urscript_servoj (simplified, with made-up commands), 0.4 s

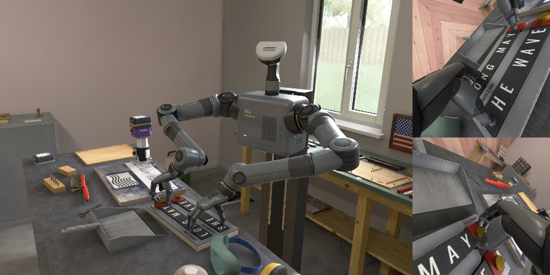R joints 69 53 -87 112 55 -103 148, 540 -179 50, 0 0 -100, 33 -95 0, 29, tips 16 23 123, 25 68 124, 6 69 125, -14 42 57. L joints 57 62 -68 101 -114 42 -161, 544 79 44, 2 -1 -100, -79 61 -2, 96, tips 17 9 122, 29 -106 123, 6 -107 124, -18 -107 121. Torso joints 725. Base. Camera 1368 845 674, -70 -66 -27, -69 73 1
right: servoj([1.2059, 0.9181, -1.5108, 1.9586, 0.9642, -1.7996, 2.5788])
right: rq_move(179)
right: set_thumb([0.016, 0.023, 0.123])
right: set_index([0.025, 0.068, 0.124])
right: set_middle([0.006, 0.069, 0.125])
right: set_ring([-0.014, 0.042, 0.057])
left: servoj([0.9953, 1.0848, -1.1907, 1.7630, -1.9972, 0.7265, -2.8020])
left: rq_move(0)
left: set_thumb([0.017, 0.009, 0.122])
left: set_index([0.029, -0.106, 0.123])
left: set_middle([0.006, -0.107, 0.124])
left: set_ring([-0.018, -0.107, 0.121])
set_torso([0.725])
set_base([0.000, 0.000, 0.0000])

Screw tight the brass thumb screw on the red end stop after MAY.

right: servoj([1.2233, 1.1937, -1.6815, 2.1715, 0.5764, -1.2718, 1.9759])
right: rq_move(164)
right: set_thumb([0.016, 0.021, 0.123])
right: set_index([0.025, 0.071, 0.124])
right: set_middle([0.006, 0.072, 0.125])
right: set_ring([-0.013, 0.041, 0.065])
left: servoj([0.9944, 1.0742, -1.1995, 1.7442, -1.9878, 0.7341, -2.8138])
left: set_thumb([0.018, 0.008, 0.122])
left: set_middle([0.006, -0.105, 0.125])
